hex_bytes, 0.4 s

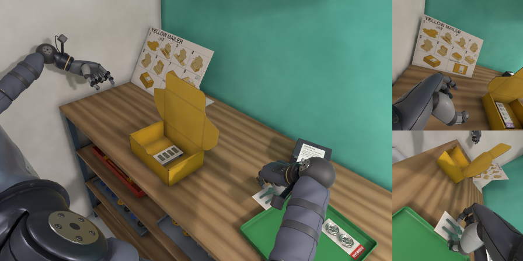R 253 603 502, 22 96 15, -60 0 80, 30, tips 15 15 125, 15 76 125, 6 45 62, -10 43 56, -22 42 51. L -328 513 931, 67 55 -50, -54 -10 -84, 38, tips 15 -11 124, 15 -83 126, 6 -44 74, -10 -40 66, -21 -39 60. Base. Camera 1501, 4 61 79, 100 -6 0

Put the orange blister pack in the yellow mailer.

AE3B876757F77F57B7D758008008008008008008008008008008008008008008008008008008008008009B0800800800800800800800800800800800800800800800800800800
